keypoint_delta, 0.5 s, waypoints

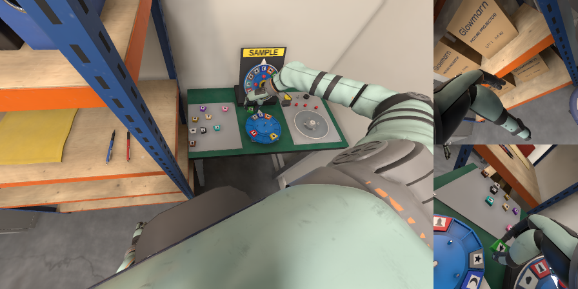R 166 532 442, 1 100 1, -99 1 13, 11, tips 13 22 104, 13 54 105, 5 37 53. L -280 823 -45, 0 100 0, 42 0 -91, 81, tips 13 10 103, 18 -89 104, 3 -90 105. Base. Camera 903, 4 89 45, 100 -4 0

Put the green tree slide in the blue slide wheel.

R604507475486501513513500485t501510497i501490497m500501499 L500500500t500500500i500500500m500500500 B500500500
